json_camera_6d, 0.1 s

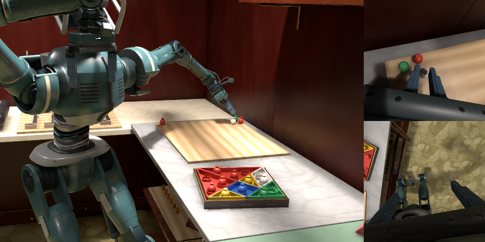R -226 -104 1100, -3 96 27, -66 18 -73, 110. L 253 -47 2147, 59 80 10, -18 26 -95, 19. Base. Camera 600, 3 -96 -27
{"right": {"position": [-0.226, -0.104, 1.100], "rotation": [0.748, 0.197, -0.633, -0.663, 0.184, -0.726], "gripper": 0.110}, "left": {"position": [0.253, -0.047, 2.147], "rotation": [0.784, -0.546, -0.295, -0.179, 0.257, -0.950], "gripper": 0.019}, "base": [0.000, 0.000, 0.000]}

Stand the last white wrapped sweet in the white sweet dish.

{"right": {"position": [-0.226, -0.104, 1.100], "rotation": [0.748, 0.197, -0.633, -0.663, 0.184, -0.726], "gripper": 0.110}, "left": {"position": [0.254, -0.047, 2.149], "rotation": [0.783, -0.552, -0.288, -0.169, 0.258, -0.951], "gripper": 0.019}, "base": [0.000, 0.000, 0.000]}
